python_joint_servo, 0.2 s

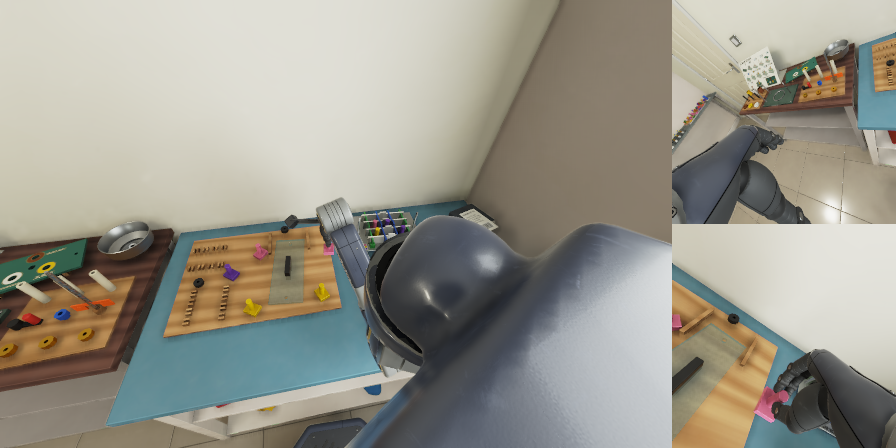R joints 65 18 -37 108 -3 -88 21, 417 -451 127, 0 -1 -100, 67 -75 0, 9, tips 15 33 124, 23 57 125, 6 57 125, -10 40 59, -21 40 53. L joints 93 77 -44 115 85 -101 14, 354 394 373, 0 0 -100, -100 0 0, 96, tips 15 12 123, 21 -106 124, 4 -106 125, -13 -107 122, -28 -104 102. Torso joints 577. Base. Head -52 44. Camera 83 -64 692, 44 -57 -70, -79 -62 0
right.servo_j([1.130, 0.316, -0.639, 1.889, -0.046, -1.535, 0.372])
right.gripper.move(0.009)
right.move_thumb(0.015, 0.033, 0.124)
right.move_index(0.023, 0.057, 0.125)
right.move_middle(0.006, 0.057, 0.125)
right.move_ring(-0.010, 0.040, 0.059)
right.move_little(-0.021, 0.040, 0.053)
left.servo_j([1.620, 1.336, -0.769, 2.009, 1.490, -1.771, 0.236])
left.gripper.move(0.096)
left.move_thumb(0.015, 0.012, 0.123)
left.move_index(0.021, -0.106, 0.124)
left.move_middle(0.004, -0.106, 0.125)
left.move_ring(-0.013, -0.107, 0.122)
left.move_little(-0.028, -0.104, 0.102)
torso.move(0.577)
base.move(0.000, 0.000, 0.000)
head.move(-0.906, 0.769)

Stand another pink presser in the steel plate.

right.servo_j([1.144, 0.370, -0.649, 1.872, -0.097, -1.600, 0.502])
right.gripper.move(0.000)
right.move_thumb(0.016, 0.041, 0.122)
right.move_index(0.023, 0.053, 0.124)
right.move_middle(0.006, 0.054, 0.123)
right.move_ring(-0.010, 0.041, 0.057)
right.move_little(-0.021, 0.041, 0.052)
